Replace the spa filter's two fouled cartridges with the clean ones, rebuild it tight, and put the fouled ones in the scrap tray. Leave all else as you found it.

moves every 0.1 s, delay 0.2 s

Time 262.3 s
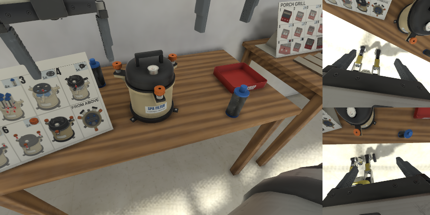C545 R530529333500600500588500547110e590484293 L462539312500600500588499548110e414496259

hold
B500500496
B500500486
B500500473
R501500500 L501500500 B500500460
B500500448
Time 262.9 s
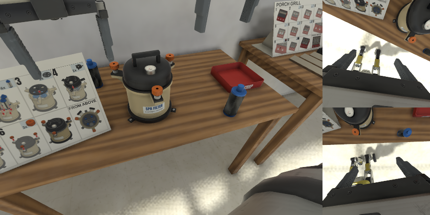C545 R531529333500600500588500547110e589484294 L462539312500600500588499548110e413496258

R501500500 L501500500 B500500438
B500500431
R501500500 L501500501 B500500427
R501500499 B500500425
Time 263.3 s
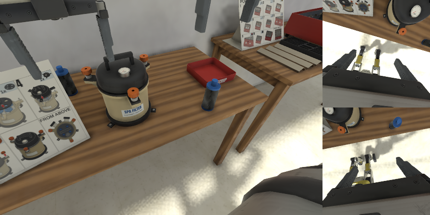C545 R531529333500600500588500547110e588484295 L462539312500600500588499547110e413496257

B500500425
B500500428
B500500434
B500500442
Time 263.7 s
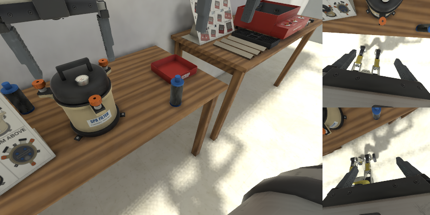C545 R531529332500600500588500548110e590484292 L462539312500600500588500548110e414496260

B500500452
R499500500 L499500499 B500500464
B500500477
B501500490
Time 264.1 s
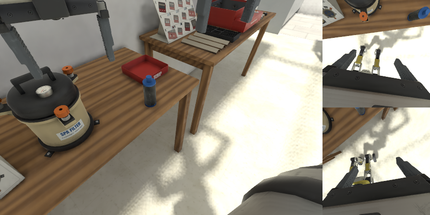C545 R531529332500600500588500548110e589484294 L462539312500600500588500548110e413496258

R498500501 L499500500 B509500499
B523500501
B539500500
B550500500
